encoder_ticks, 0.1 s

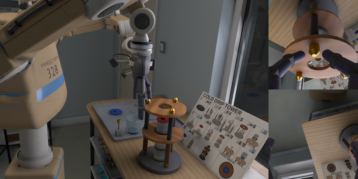R joints 125 22 -103 104 -84 32 80, 365 -184 410, 0 0 -100, 0 100 0, 126, tips 0 -74 146, 0 74 147. L joints 104 28 -102 109 -65 -8 52, 449 139 305, 34 -22 -91, 48 88 -3, 28, tips 0 23 146, 0 -21 146. Torso joints 662. Base. Camera 274 -857 687, 11 94 -33, 99 -10 5
3473,2301,879,3229,1098,2407,2954,126,0,-74,146,0,74,147,3230,2371,888,3287,1310,1956,2639,28,0,23,146,0,-21,146,662,0,0,2048

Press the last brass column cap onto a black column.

3472,2301,879,3228,1098,2407,2954,126,0,-74,146,0,74,147,3219,2371,884,3281,1318,1946,2631,28,0,22,146,0,-22,146,662,0,0,2048
